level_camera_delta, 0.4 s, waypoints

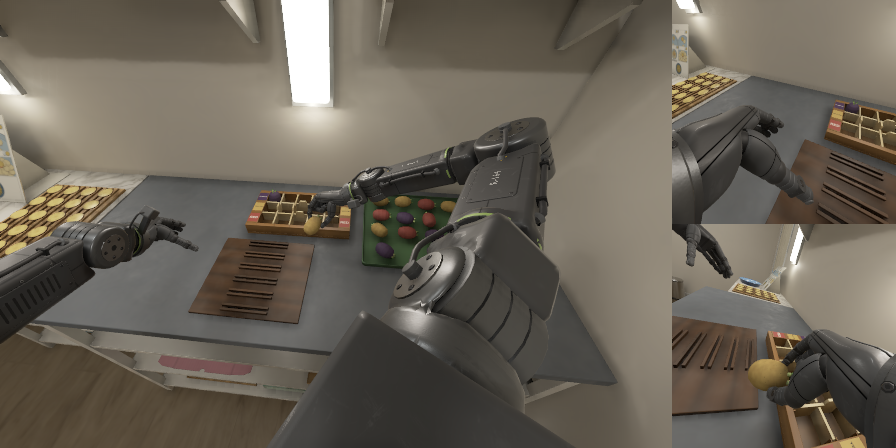R -55 505 517, -41 88 -23, -80 -23 56, 20, tips 12 17 104, 12 61 105, 5 38 53, -8 35 48, -18 35 43. L -347 439 395, 49 80 36, 66 -7 -75, 81, tips 13 10 103, 18 -89 104, 3 -90 105, -11 -90 102, -24 -88 86. Base. Head -54 45. Camera 1470, 0 71 70, 100 0 0

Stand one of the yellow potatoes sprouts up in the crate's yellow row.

R431481554561452492485t502520495i503480495m500500500r500501499l500500500 L500500500 B500500500
